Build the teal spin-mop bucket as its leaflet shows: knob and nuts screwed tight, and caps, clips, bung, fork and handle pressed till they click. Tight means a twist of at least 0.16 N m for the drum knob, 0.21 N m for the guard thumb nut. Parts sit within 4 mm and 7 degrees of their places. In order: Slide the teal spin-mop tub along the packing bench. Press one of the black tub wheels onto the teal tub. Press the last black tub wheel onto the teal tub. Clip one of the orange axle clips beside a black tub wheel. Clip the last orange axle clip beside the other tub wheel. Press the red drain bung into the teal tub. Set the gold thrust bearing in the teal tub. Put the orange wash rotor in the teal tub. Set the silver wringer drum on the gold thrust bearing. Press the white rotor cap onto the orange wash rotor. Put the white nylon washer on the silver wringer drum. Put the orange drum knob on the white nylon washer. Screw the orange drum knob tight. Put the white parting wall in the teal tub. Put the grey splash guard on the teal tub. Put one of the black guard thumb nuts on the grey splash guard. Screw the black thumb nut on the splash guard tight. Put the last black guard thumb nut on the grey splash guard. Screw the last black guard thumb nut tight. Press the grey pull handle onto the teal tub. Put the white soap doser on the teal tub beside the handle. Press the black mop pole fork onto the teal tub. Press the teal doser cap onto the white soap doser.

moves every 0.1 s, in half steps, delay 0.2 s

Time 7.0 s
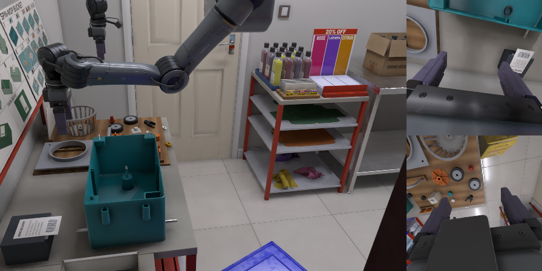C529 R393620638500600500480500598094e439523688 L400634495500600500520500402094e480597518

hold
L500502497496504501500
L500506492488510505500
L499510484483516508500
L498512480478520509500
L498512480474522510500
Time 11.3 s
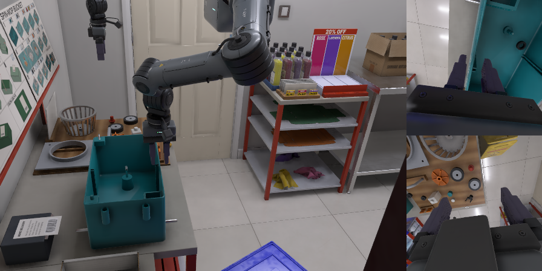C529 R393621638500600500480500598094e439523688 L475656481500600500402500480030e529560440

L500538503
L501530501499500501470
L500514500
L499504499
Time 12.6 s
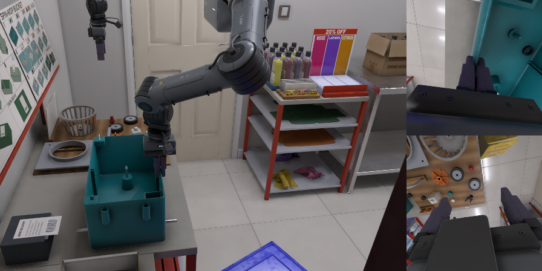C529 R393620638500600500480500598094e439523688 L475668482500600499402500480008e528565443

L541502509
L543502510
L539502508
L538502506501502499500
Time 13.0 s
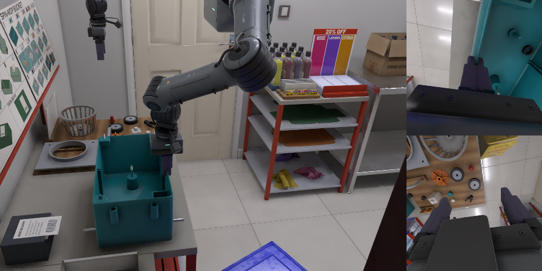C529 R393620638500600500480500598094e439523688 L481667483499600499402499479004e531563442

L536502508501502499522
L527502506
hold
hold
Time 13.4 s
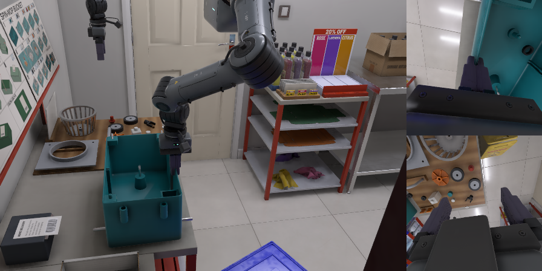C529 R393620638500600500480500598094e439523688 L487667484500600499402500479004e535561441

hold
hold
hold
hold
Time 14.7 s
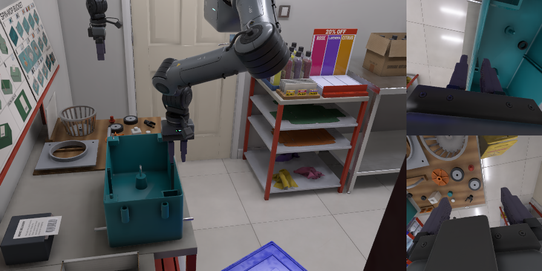C529 R393621638500600500480500598094e439523688 L488655485500600500402500480026e536554439

L500500500
hold
B499500496
B497501488
B495502480
B493503472
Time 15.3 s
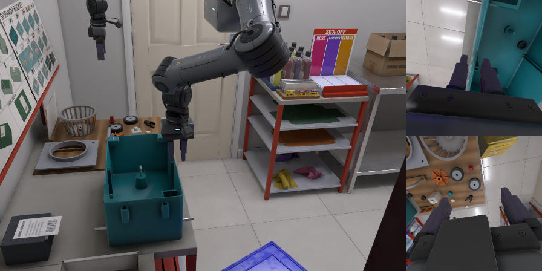C529 R393620639500600500480500598094e440523688 L488654485500600500402500480026e536554439

B492504464
B490504456
B488505450
B487506444
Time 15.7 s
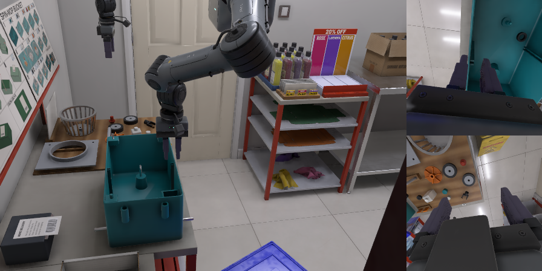C529 R402620650500600500489500599094e452523695 L483655488500600500401500488026e527554438

B486506438
B485507433
B483507428
B483508425
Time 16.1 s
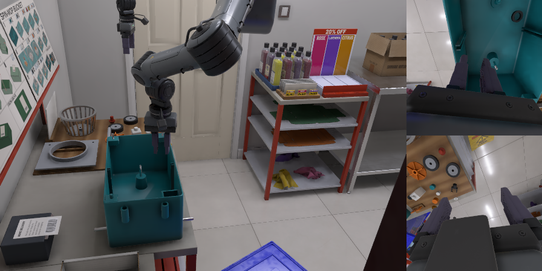C529 R421620670500600500506500600094e479523705 L473655497500600500400500506026e508554440

B482508423
B482508421
B482509420
B482509420
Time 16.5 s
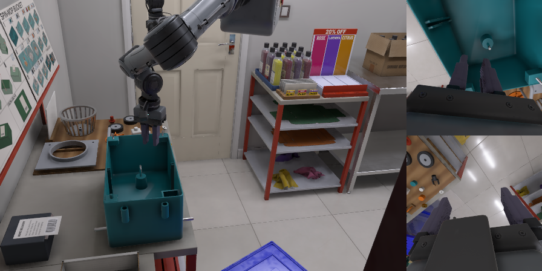C529 R452620691500600500529500596094e516523712 L463655510500600500404500528026e484554447

B482508421
B482508423
B483508425
B484507429
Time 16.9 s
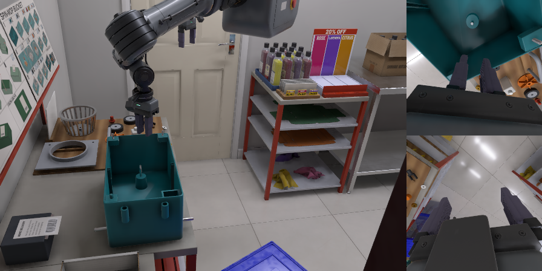C529 R490621705500600500552500586094e557523710 L456655527500600500414500551026e460554460

B484507433
B485506438
B487506443
B489505449
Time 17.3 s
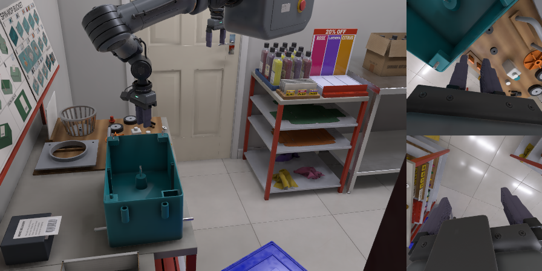C529 R526620709500600500569500572094e593523699 L453655544500600500428500569026e443554477

B490504457
B491503464
B493503472
B496502480
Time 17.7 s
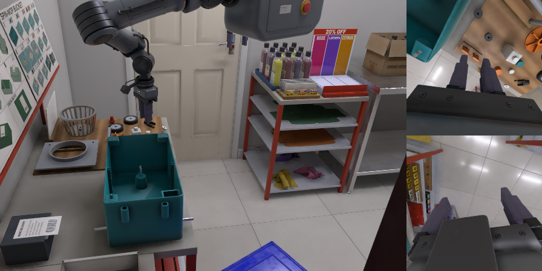C529 R552620707500600500580500560094e616523686 L454655555500600500440500580026e433554492

B498501488
hold
hold
hold
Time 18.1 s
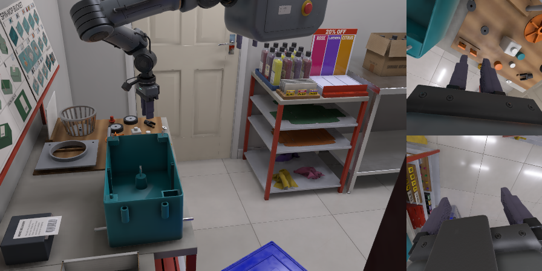C529 R563620705500600500584500554094e625523680 L454655560500600500445500584026e429554498

hold
L497500503500502500540
L482504510498508504540
L465510521495516510540
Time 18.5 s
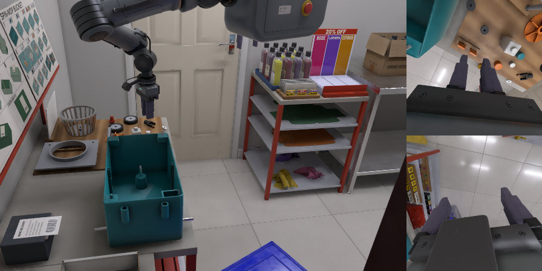C529 R563620705500600500584500554094e625523680 L454655560500600500445500584026e429554498

L449514530494524514540
L438516536493528517540
L434518537493530519540
L434518540493530519540
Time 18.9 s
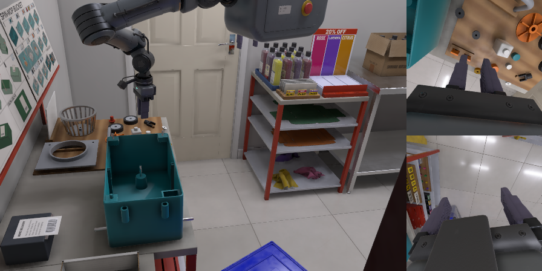C529 R563621705500600500584500554094e625523680 L447657564493600497456499590034e429558503

L437518540493530519527
L441516542495532521500
L445516544497532521500
L449516545500530521500
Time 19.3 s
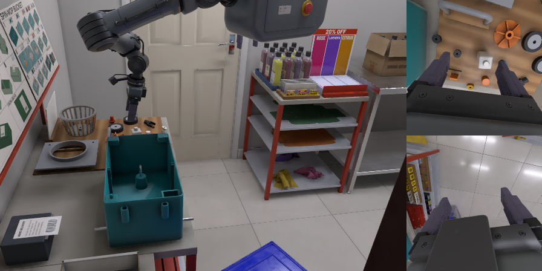C529 R563620705500600500584500554094e625523680 L433661573478598495478500597090e429565511

L452516545500530521500
L453516547500532521500
L459518550502532520500
L465518550505530520500
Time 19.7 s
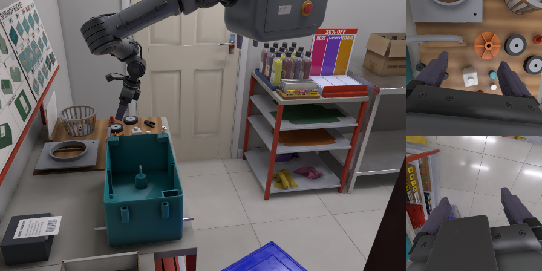C529 R563621705500600500584500554094e625523680 L421664583463593501502500600090e429568516

L472520552505530520500
L479520554506532519500
L484520557509532519500
L486518556510532520500
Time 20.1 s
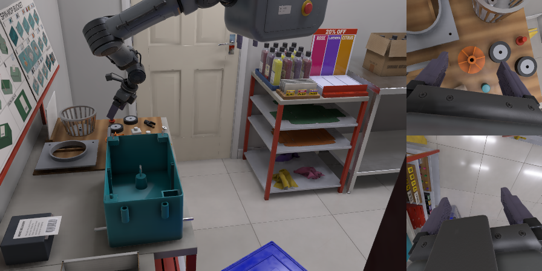C529 R563621705500600500584500554094e625523680 L413669595451586513525500597090e430570519

L493520558512532519500
L501520561512532516500
L506518561513532515500e503510540
L509518561515532516500
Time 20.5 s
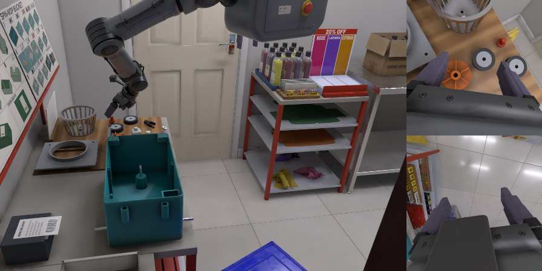C529 R563621705500600500584500554094e625523680 L410673607444577531548500588090e430571524

L509520561515532516500
L513520563513532515500
L518518562515532514500
L522518564516532512500
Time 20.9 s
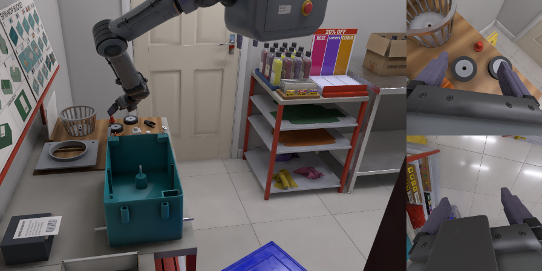C529 R563621705500600500584500554094e625523680 L411678621445566551568500573090e432575533

L524518559518530511500
L522518555516526509500
L519514542512522508500
L514508531508516506500
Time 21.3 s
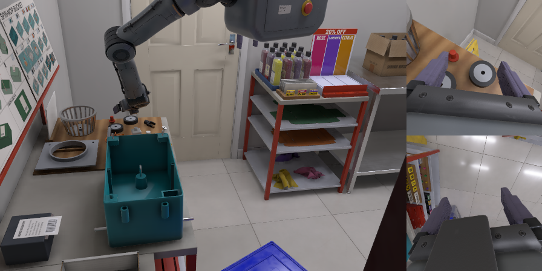C529 R563620705500600500584500554094e625523680 L416682635454554571583500555090e438582542

L508504515503508503500
hold
hold
hold
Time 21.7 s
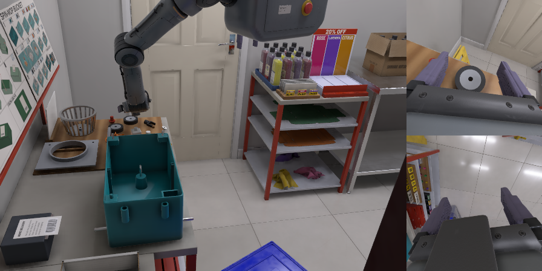C529 R563620705500600500584500554094e625523680 L419684642461547579590500544090e443587547

L499520499
L499538499
L503548500
L500548500
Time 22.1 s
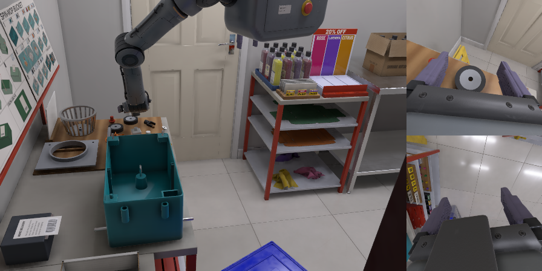C529 R562620705500600500584500554094e625523680 L419685642461547579590500544090e444588548

L500542500
L501532499501500501467
L500518500
hold
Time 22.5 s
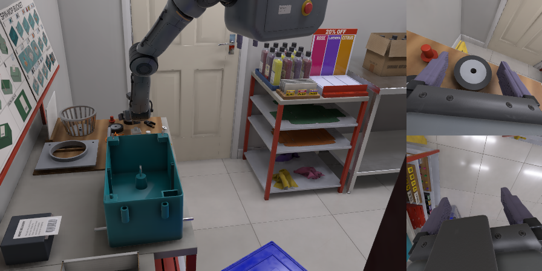C529 R563620705500600500584500554094e625523680 L419696642461547579590500544090e455597552

hold
hold
hold
hold
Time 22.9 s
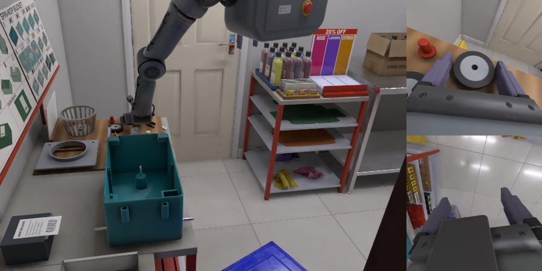C529 R562620705500600500584500554094e625523680 L419698642461546579590500544070e460599554

hold
hold
L500482500
L500464500
L494448500
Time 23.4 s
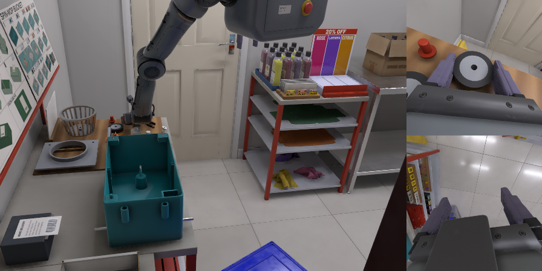C529 R563620705500600500584500554094e625523680 L419698642461546579590500544067e460599554

L499444499
L500440500e442450480
L500440500
L499450501
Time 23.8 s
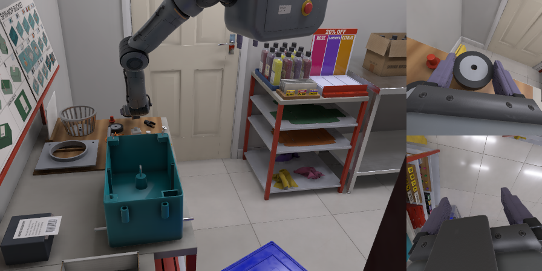C529 R563621705500600500584500554094e625523680 L419686642460547579590501544067e446590548

L500466500
L501482501
hold
hold
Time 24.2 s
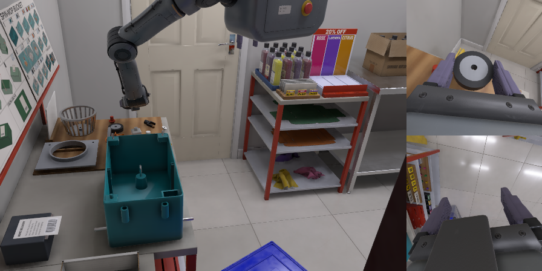C529 R563620705500600500584500554094e625523680 L419676642461546579590501544067e438582545

hold
B499500500
B491503499
B477509496
B464513494
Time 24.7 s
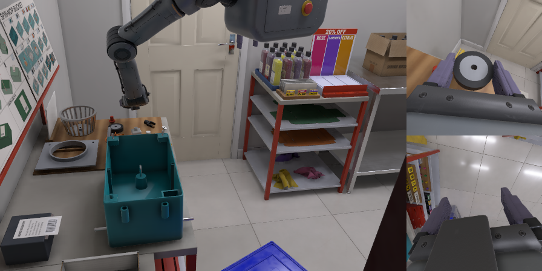C529 R563620705500600500584500554094e625523680 L419676642461546579590500544067e437581544

B458515493
B462513493
B474509495
hold
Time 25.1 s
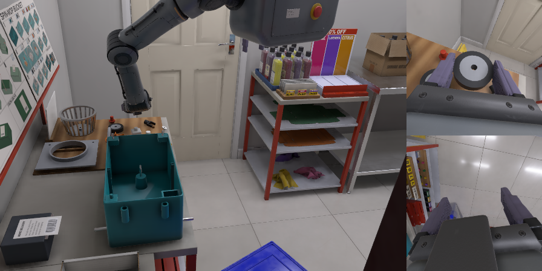C529 R569621688500600500585500553094e631523664 L424676628462547580591500543067e440581532

hold
hold
hold
hold
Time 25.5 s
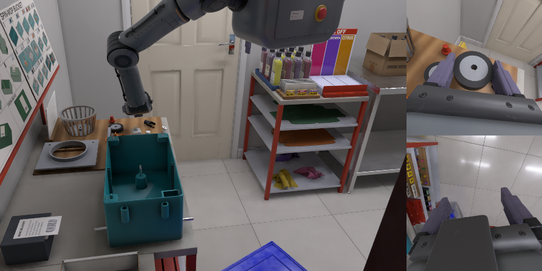C529 R571620684500600500585500552094e633523657 L426676625463546580591500542067e442581526

hold
L499498496
L499492472495494497500
L499482445488486495500
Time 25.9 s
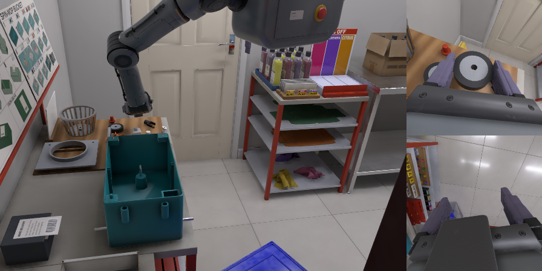C529 R571620684500600500585500552094e633523657 L426676624463546580591500542067e442581527

L495474419483480493500
L495470405481476490500
L494468398479474489500
L496468396477474489500
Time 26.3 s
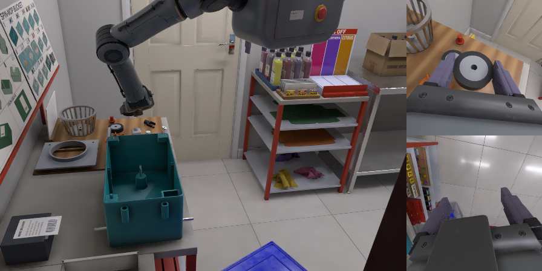C529 R571620684500600500585500552094e633523657 L425672610456556570585501553067e436575518

L498468392478474487500
L498466392480474486500
L499468394480474486500
L499468394480474486500
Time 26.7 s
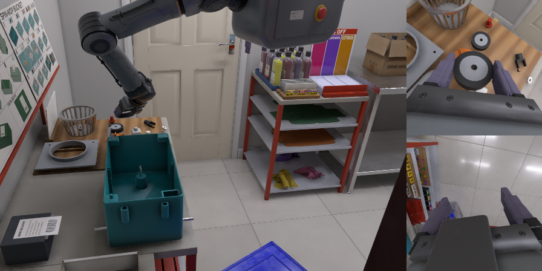C529 R571620684500600500585500552094e633523657 L424664587449570550573504568067e431563501

L500468392480474483500
L499466391481472482500
L499466391481472482500
L500468392483474481500
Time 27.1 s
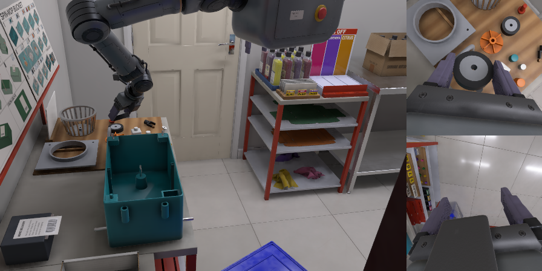C529 R571621684500600500585500552094e633523657 L424657563450582529559508580067e430552486

L500468392484472479500
L502468391484472479500
L503470393484474479500
L503478398484474479500
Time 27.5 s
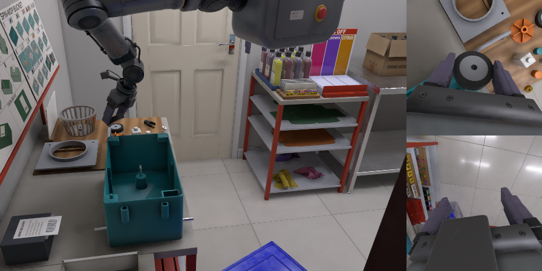C529 R571620684500600500585500552094e633523657 L424649539459591509544511589067e432541475

L503492404485474481500
L504504408488476481500e523474466
L507510403491476478500e525476462
L506512398490474477500
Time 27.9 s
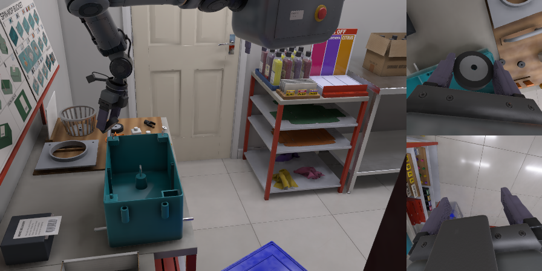C529 R571620684500600500585500552094e633523657 L425645517473596492528515595067e436531466

L504514397491474475500
L506514401493474477500
L507512405494474478500
L506510411494476478500
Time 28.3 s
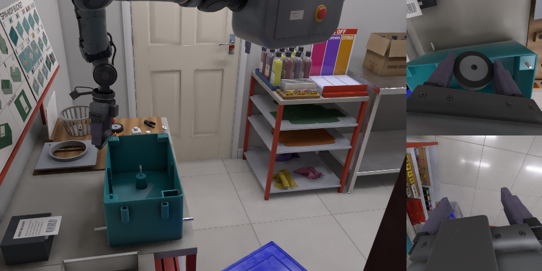C529 R571620684500600500585500552094e633523657 L426648495493598483512518598067e442526458

L505510412494478478500
L505514415495478480500
L506522422498480483500
L505532431498482483500
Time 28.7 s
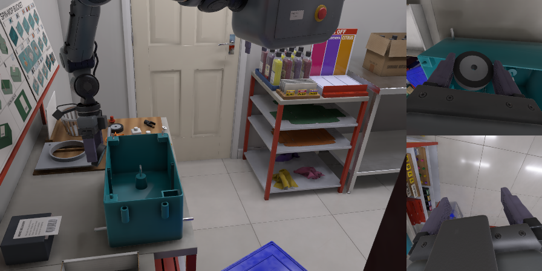C529 R571620684500600500585500552094e633523657 L427651475513597479497522598067e444523456

L505542439499484484500
L503548449499486487500
L503552455499488490500
L502556460500490492500
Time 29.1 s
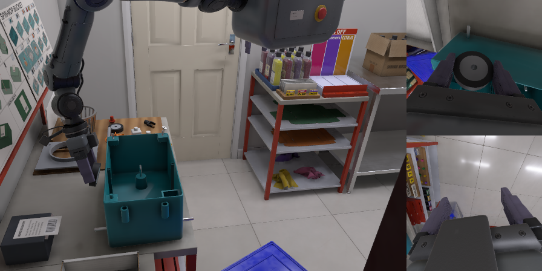C529 R571620684500600500585500552094e633523657 L428659460528594481487524596067e442526459

L504560459500490492500
L502562460499490490500
L500554467500492492500
L501540477500494494500
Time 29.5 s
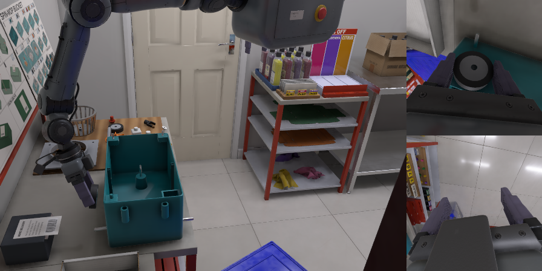C529 R571620684500600500585500552094e633523657 L429672451537592484480525595067e436537466

L501522486500496497500
hold
hold
hold
